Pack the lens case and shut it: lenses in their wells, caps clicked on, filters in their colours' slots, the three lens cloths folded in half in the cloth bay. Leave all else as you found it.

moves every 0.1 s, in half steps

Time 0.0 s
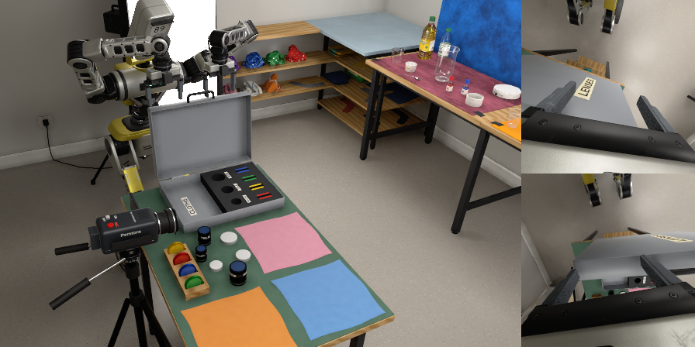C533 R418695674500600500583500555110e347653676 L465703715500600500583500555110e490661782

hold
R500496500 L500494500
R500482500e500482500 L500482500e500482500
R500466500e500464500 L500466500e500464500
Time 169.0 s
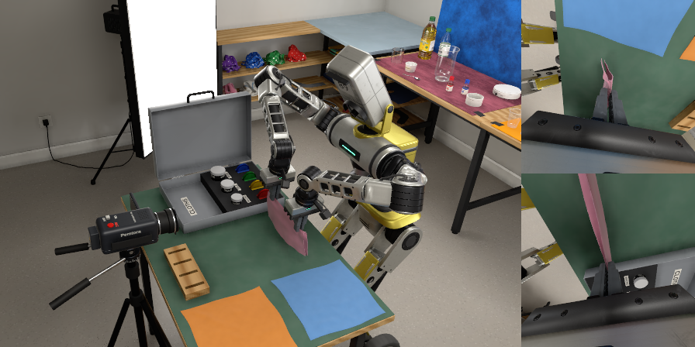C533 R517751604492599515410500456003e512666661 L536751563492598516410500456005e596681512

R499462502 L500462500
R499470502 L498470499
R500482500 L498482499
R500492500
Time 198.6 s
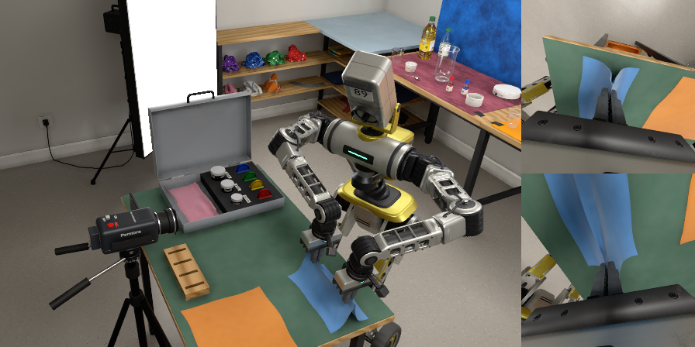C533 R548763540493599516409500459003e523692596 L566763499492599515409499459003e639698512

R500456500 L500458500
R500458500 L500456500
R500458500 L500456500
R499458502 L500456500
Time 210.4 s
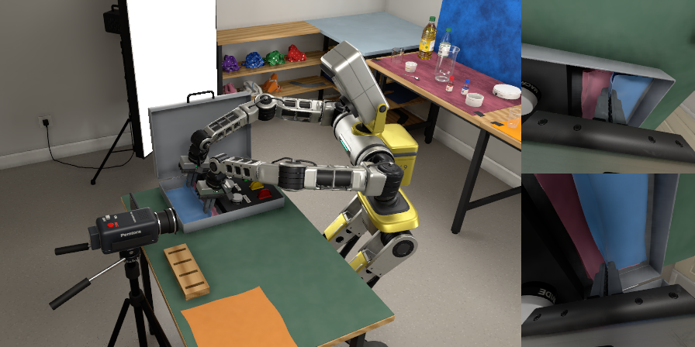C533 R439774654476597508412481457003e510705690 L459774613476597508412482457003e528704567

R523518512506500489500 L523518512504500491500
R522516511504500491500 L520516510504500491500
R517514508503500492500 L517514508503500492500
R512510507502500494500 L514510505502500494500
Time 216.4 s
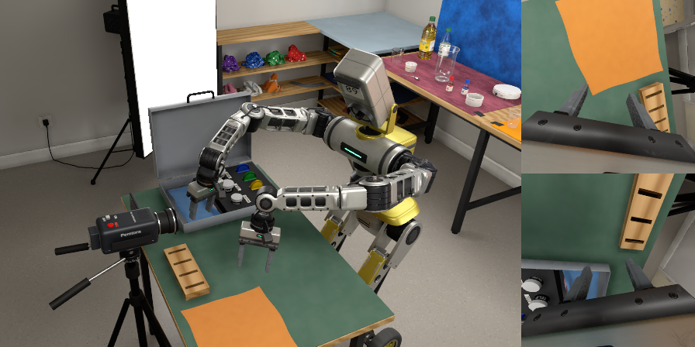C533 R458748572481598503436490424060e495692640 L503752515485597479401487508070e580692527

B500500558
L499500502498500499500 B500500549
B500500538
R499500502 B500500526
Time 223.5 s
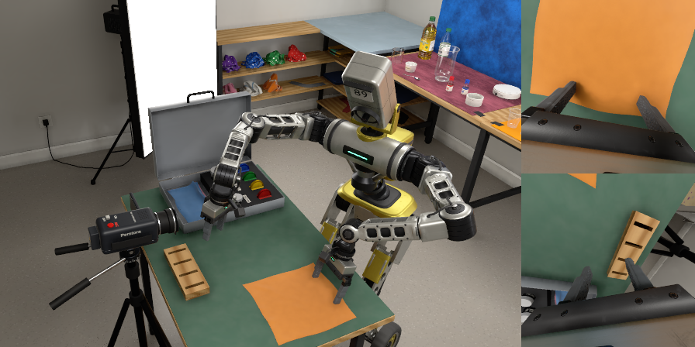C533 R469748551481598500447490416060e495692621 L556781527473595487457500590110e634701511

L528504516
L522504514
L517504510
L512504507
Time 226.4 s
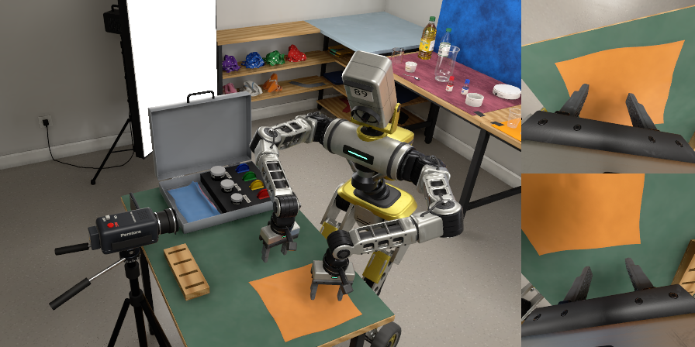C533 R517763542490598514414498448060e508696605 L552768505494599510400494494064e626700512

R532510491500508500500 L489496474508466496500
R533510490500508500500 L489496474508466496497e479498504
R541514488501510498500 L489498474508466496500
R544516488501512498500 L490498477507468498500
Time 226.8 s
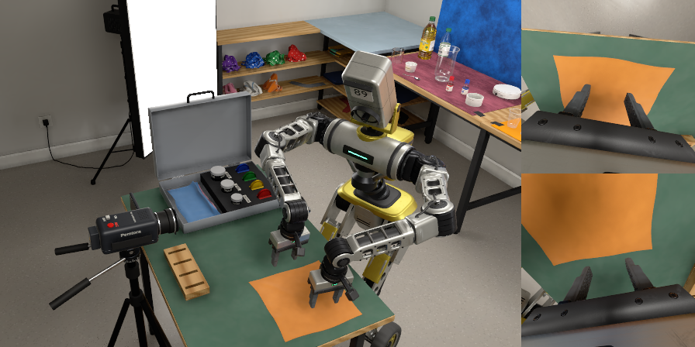C533 R525766540491598515411499454060e512698601 L550768500493599515405498468062e622700513

R538512489501510498500 L493498482504476498500
R527508490 L496498489501484498500
R515506496498502499500 L496500495501492498500
R507502498498502499500
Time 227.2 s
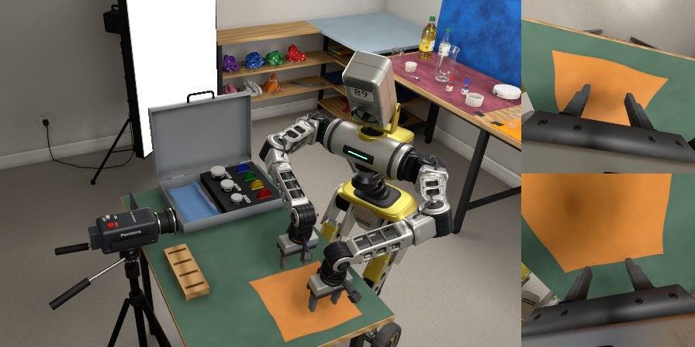C533 R531767538493599515409500458060e516700598 L549767497493598516409500458062e620701513

hold
R500500500
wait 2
R500514500 L500512500
R499528502 L500526500
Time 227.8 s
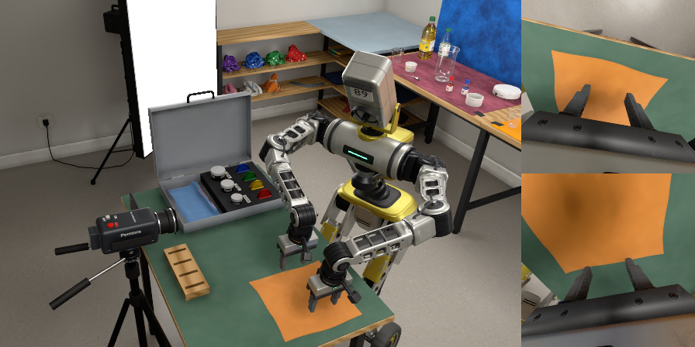C533 R531768538493599515409500458060e516701598 L549768497493599516409500459062e619701513

R499540502502502501500 L500540500
R500542500 L500542500
R502540501 L500540500
R500534503 L500534500
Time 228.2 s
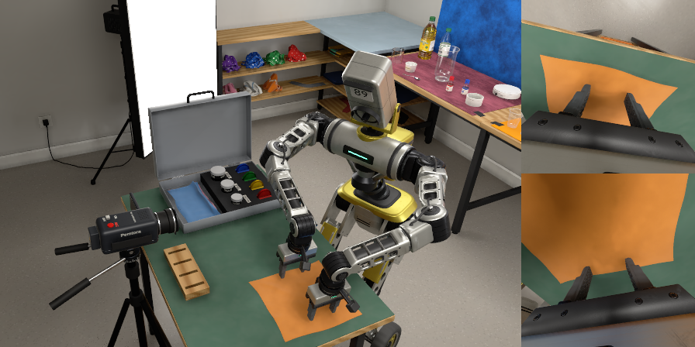C533 R531777539493598516409500459060e516705597 L549777497493598516409500459062e618705513

R502524501 L500524500
R500514500 L500516500500502500500
R500510500 L500510500
R500510500 L500510500
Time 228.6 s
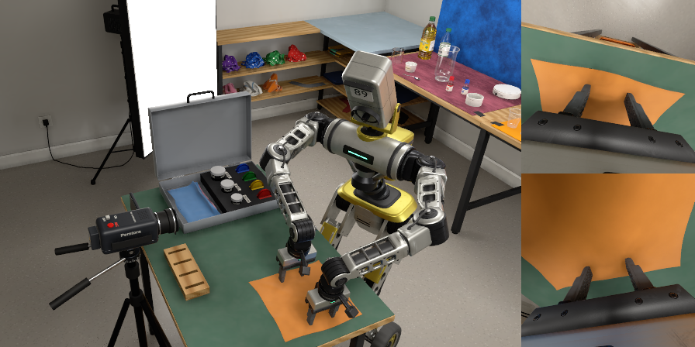C533 R531781539493598516409500459060e516708597 L549781497493598516409500459062e618708513

R500508500
L500504500500500500497
hold
hold
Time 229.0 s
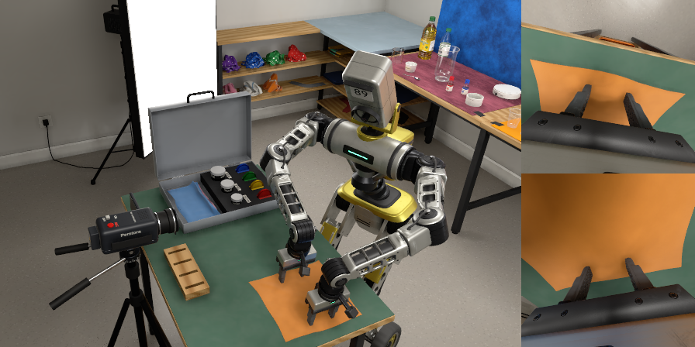C533 R531781539493598516409500459060e517708597 L549781497493598516409500459059e618708513

hold
hold
hold
R500506500500500500492 L500504500500500500493
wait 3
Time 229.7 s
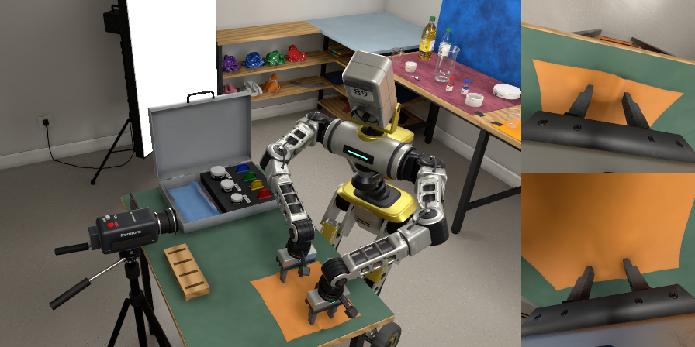C533 R531781539493598516409500459053e516708597 L549781497493599516409500459053e618708513

R500506500500500500490 L500504500500500500491
hold
hold
hold
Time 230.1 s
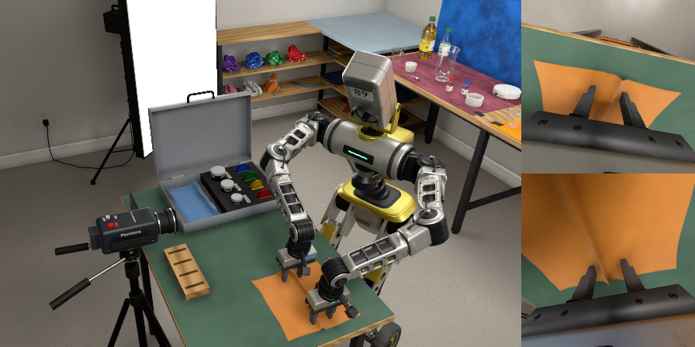C533 R531781539493598516409500459044e516708597 L549781497493599515409500459044e618708513

R500506500500500500492 L500504500500500500492
hold
hold
hold
R500506500502500501491 L500504500502500501492
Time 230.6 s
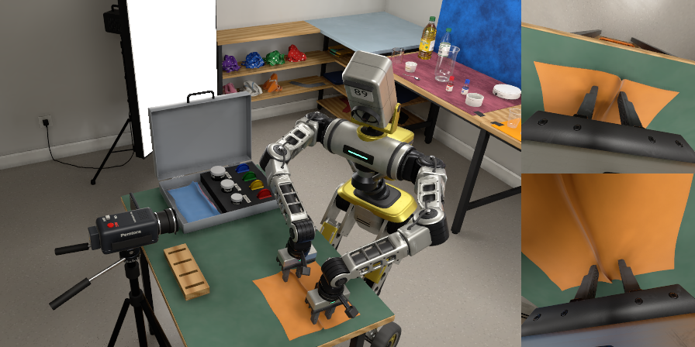C533 R531781539493599516409500459028e516708597 L549781497493599515409500459029e618708513

hold
L500504500500500500497
hold
R497506500501500498492 L498504499500500500494
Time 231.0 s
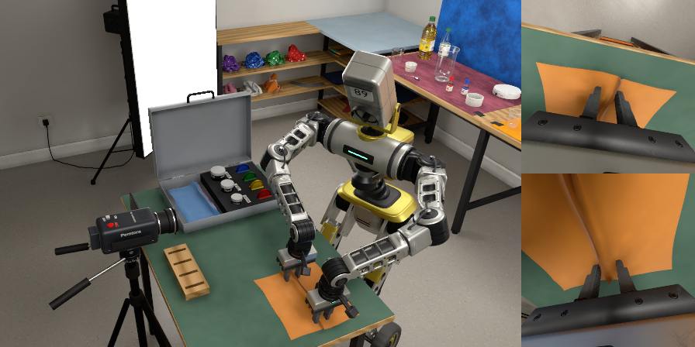C533 R531781539492598516409500459021e517708597 L549781497493599515409499459020e618708513

hold
R497506500500502500500
hold
R499506502500500500491 L500504500500500500491
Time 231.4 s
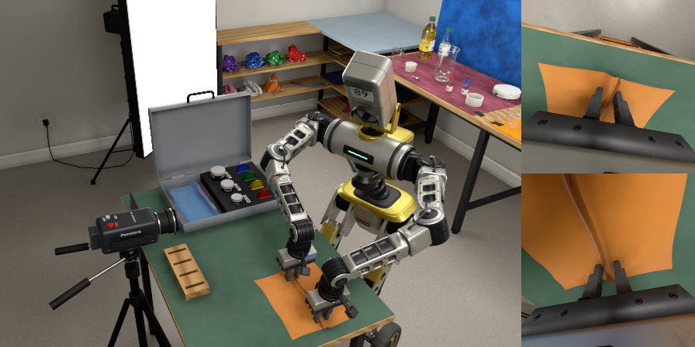C533 R531781539493598516408500460012e517708597 L549781497493599516409499459012e618708513

hold
hold
hold
R500506500502500501494 L500504500501500498494
R500506500502500501494 L500504500501500498494
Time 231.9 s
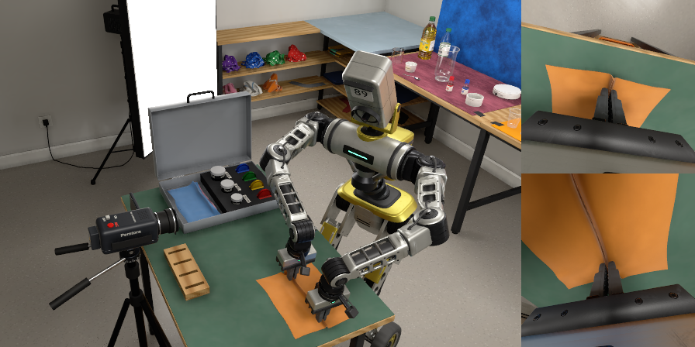C533 R531781539492598516409499460004e517708597 L549781497493599516409500459003e618708513

L500504500500500500500
hold
hold
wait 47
R500498500 L500496500
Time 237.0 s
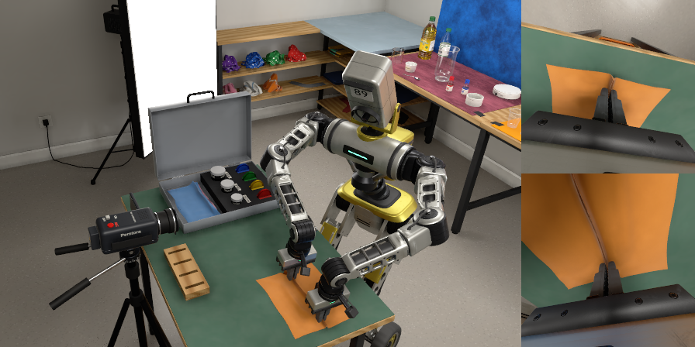C533 R531781539492598516409499459004e517708597 L549781497493599515409500459003e618708513

R500490500 L500488500
R500480500 L500478500
R502470501 L500472500
R500464500 L500464500
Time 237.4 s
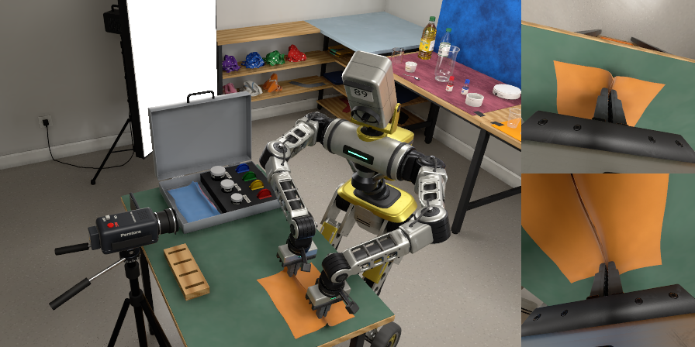C533 R531776539492598516409500459003e516706597 L549776497493599516409500459003e619706513

R500458500e499470504 L500458500
R499458502 L500456500
R499456502 L500456500
R500456500 L500458500
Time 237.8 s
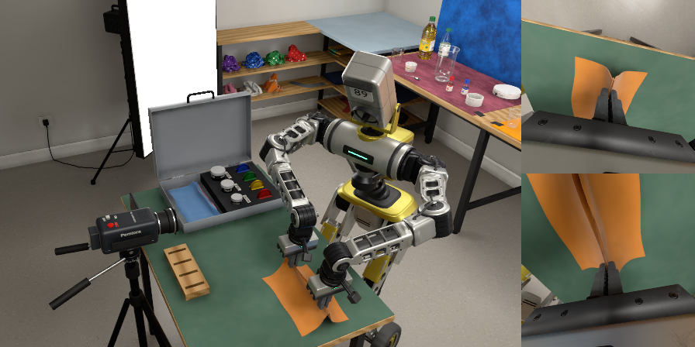C533 R531767539492598516409500459003e516700598 L549767497493599515409500459003e620701513

R500458500 L500458500
R500458500 L500458500
R500458500 L498456499
R500456500 L500458500
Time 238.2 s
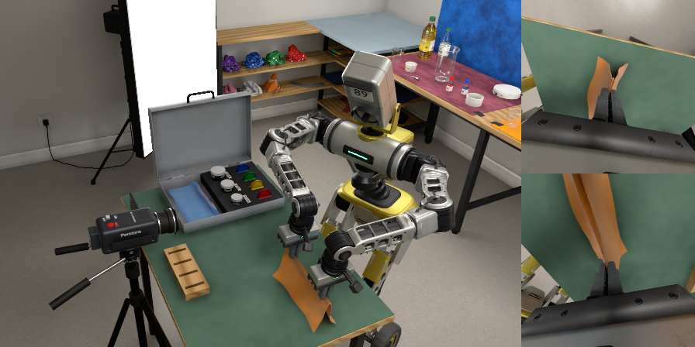C533 R531758539492598516409500460003e516695599 L549757497493599515409500459003e620697514

R500458500 L500458500
R500458500 L500458500
R500458500 L500456500
R500456500 L500458500
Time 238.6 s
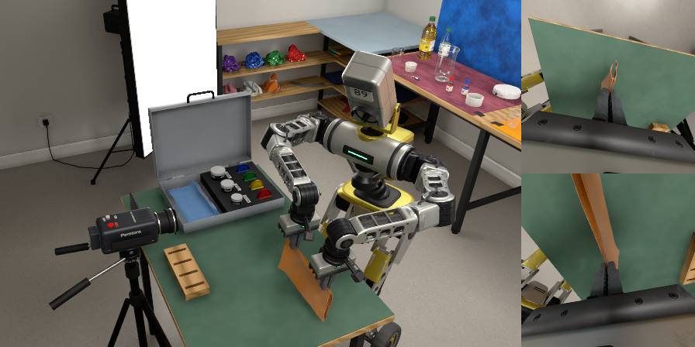C533 R531748539492598516409500460003e517691600 L549748497493599516409500459003e620694515

R500456500 L500456500
R500458500 L500458500
R500460500 L500458500e497476508
R500462500 L500464500
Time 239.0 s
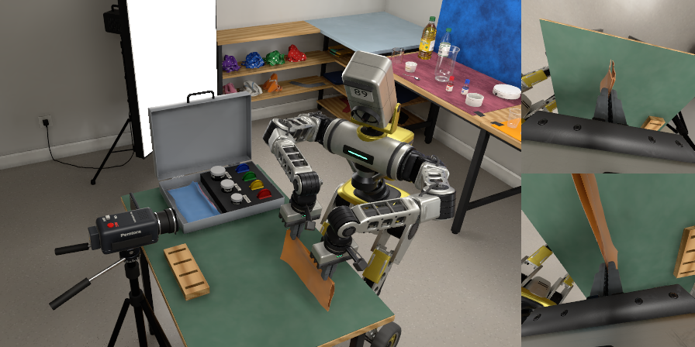C533 R531739539492598516409499459003e519687600 L549739497493599516409500459003e620689516

R500468500 L500470500
R500484500 L500482500
R500494500
hold
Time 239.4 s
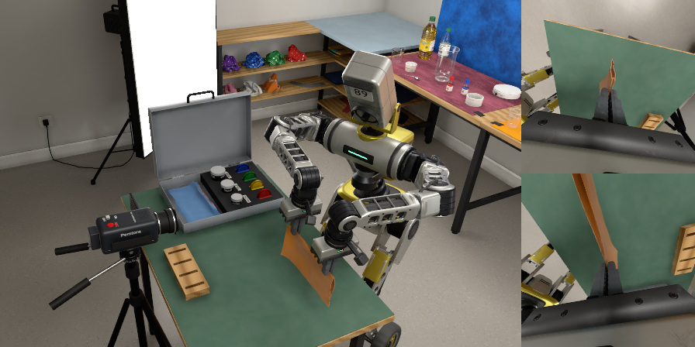C533 R531735539492598516409500460003e520685600 L549735497493599516409500459003e619687517

L500500500
hold
hold
hold
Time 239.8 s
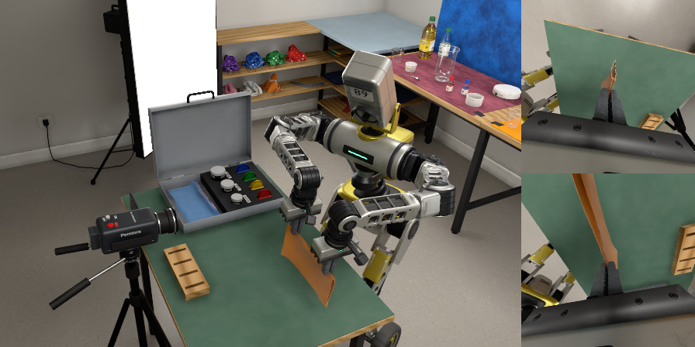C533 R531735539492598516409500460003e520685600 L549735497493599516409500459003e619687517

hold
hold
hold
hold
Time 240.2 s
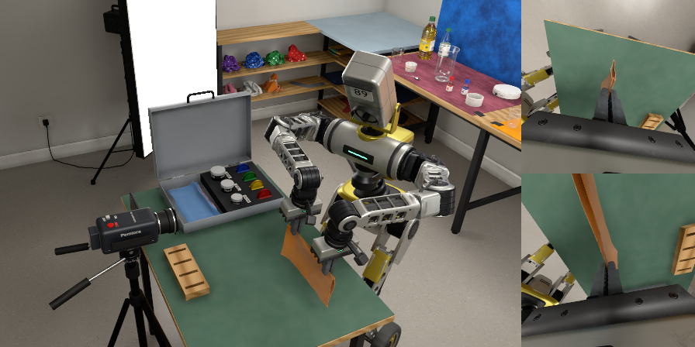C533 R531735539492598516409500460003e520685600 L549735497493599516409500459003e619687517

hold
hold
hold
B500500496
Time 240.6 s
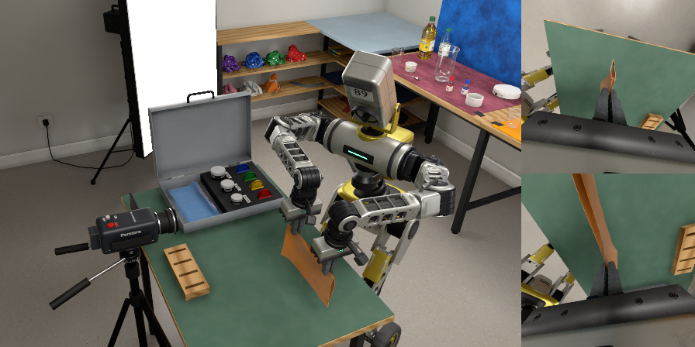C533 R531736539492598516409500460003e520685600 L549735497493599516409500459003e619687517

B500500486
B500500473
L497500500 B500500460
B500500449
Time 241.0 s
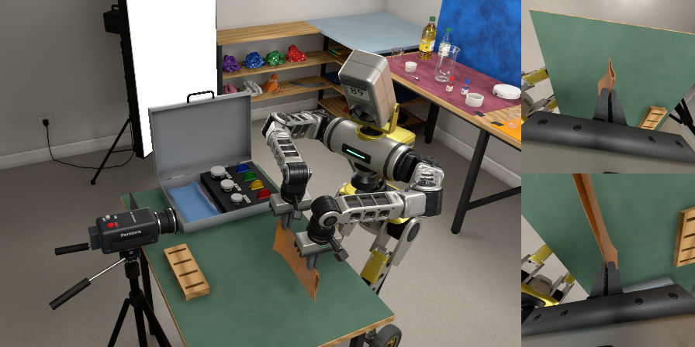C533 R522736546494598517405499468003e518685607 L536735503494598516405500468003e610687516

R499500502 L498500503 B500500440
B500500433
R499500502 B500500428
B500500425
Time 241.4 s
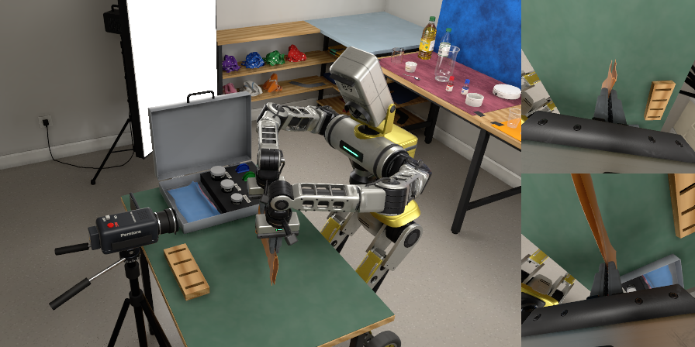C533 R506736566497598518401500489003e514685625 L511735521498599517401500488003e587687517

R499498502 B500500424
B500500426
R500500500 B500500430
B500500436
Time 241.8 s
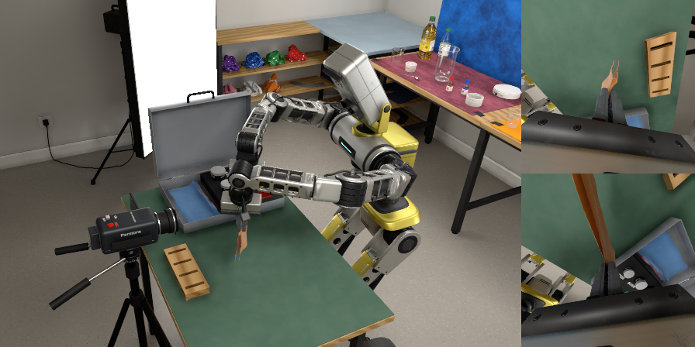C533 R494735589502598518401500511003e515685646 L489735544502599517401500511003e562687524

B500500444
B500500454
R501500498 B500500466
L500500497 B500500478
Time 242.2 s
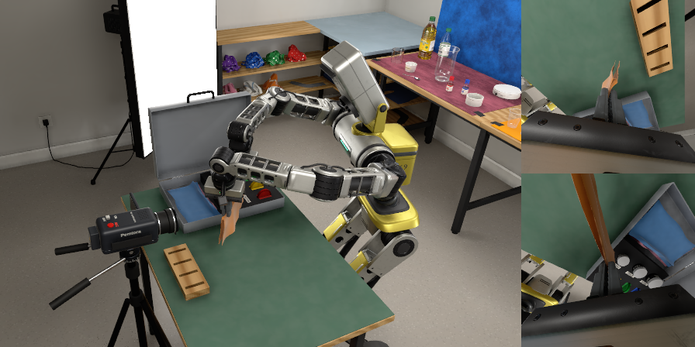C533 R489736604504598518403500523003e518685659 L479735560504599517403500523003e547687532

B500500490
R500500497 L502500497
hold
hold
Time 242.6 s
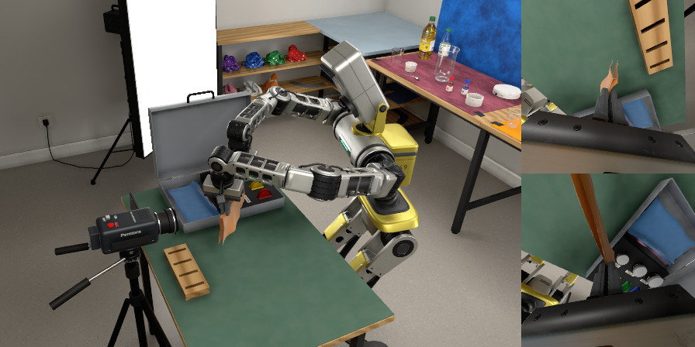C533 R489736604504598518403500524003e518685660 L478735560504599517403500524003e545687532

hold
hold
hold
hold
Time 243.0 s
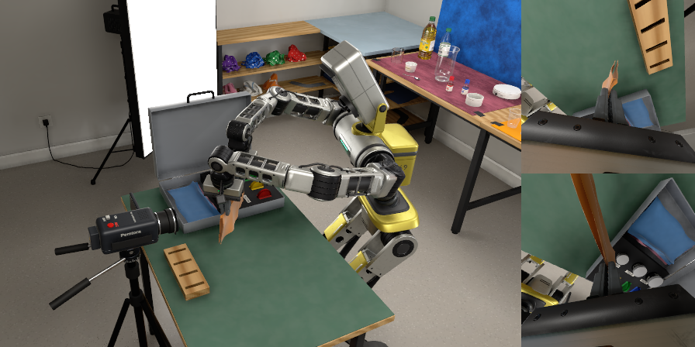C533 R489736604504598518403500524003e518685660 L478735560504599517403500524003e545687532

hold
hold
hold
hold
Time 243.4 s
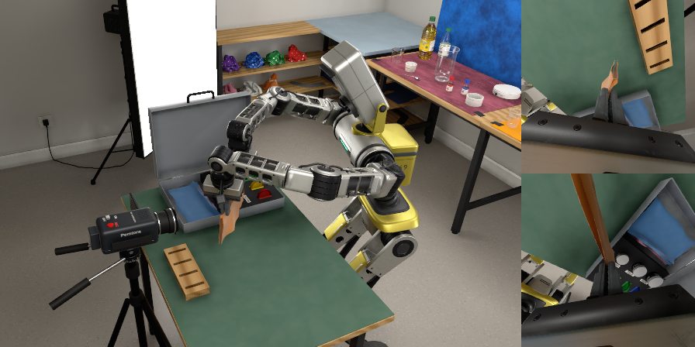C533 R489736604504598518403500524003e518685660 L478735560504599517403500524003e545687532

hold
hold
hold
hold
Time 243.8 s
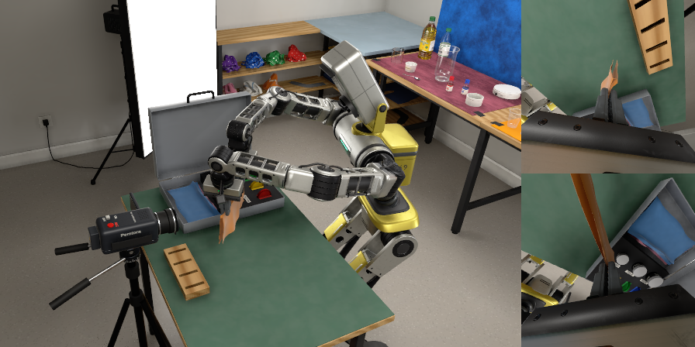C533 R489736604504598518403500524003e518685660 L478735561504599517403500524003e545687532

hold
hold
hold
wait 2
R488500509499494502500 L498500506499496502500
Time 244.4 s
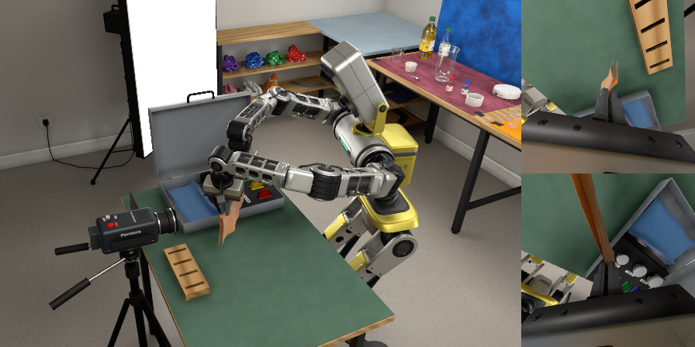C533 R489736604504598518403500524003e518685660 L478735561504599517403500524003e545687532

R477500518499488504500 L495500514499492504500
R460500530498482509500 L492500524500486507500
R447500538498476513500 L490500530498480509500
R440500543498472513500 L489500534497478510500
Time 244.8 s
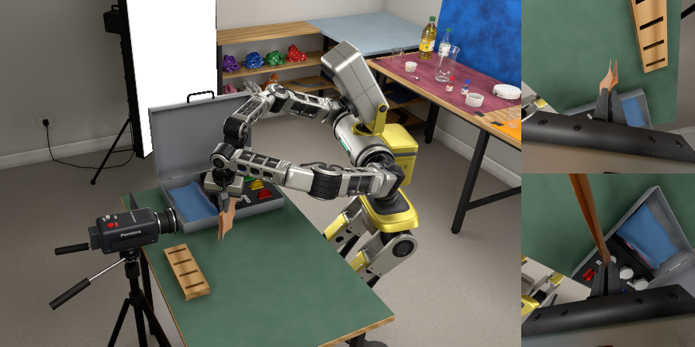C533 R481736610495599516401494511003e517684665 L476735565497599516401495514003e546686532

R438500546498470513500 L488500536497478510500
R436500545498470513500 L488500536500478510500
R439500544498470513500 L486502535499476512500
R444500541498474513500 L484502538498474513500
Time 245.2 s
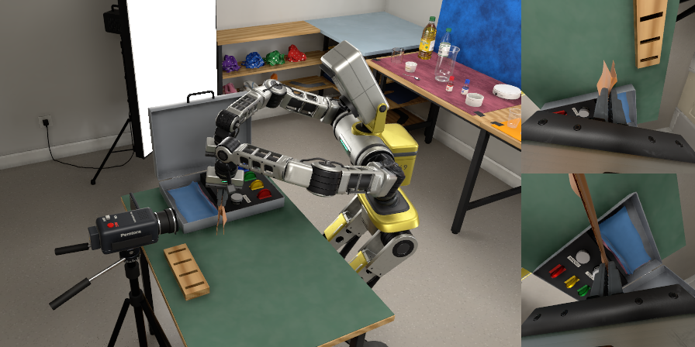C533 R467735619483598512402484489003e515684675 L474735573487598514401487497003e546684534

R448502539499480512500 L479502544498472513500
R447502538499482512500 L474502548496470515500
R444504538498482513500 L466502552495472516500
R440504540498482513500 L459504554497476518500
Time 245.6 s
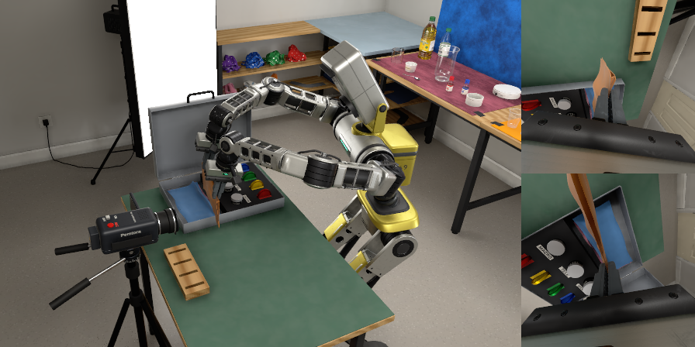C533 R456736628472596507407475474004e513685682 L468736584474596507406476477003e543681540

R436504539498484513500 L454504555497480518500
R434506538496488515500 L450508550498484516500
R435508536496492515500 L448508546496488515500
R434506538498492513500 L449506542498492513500
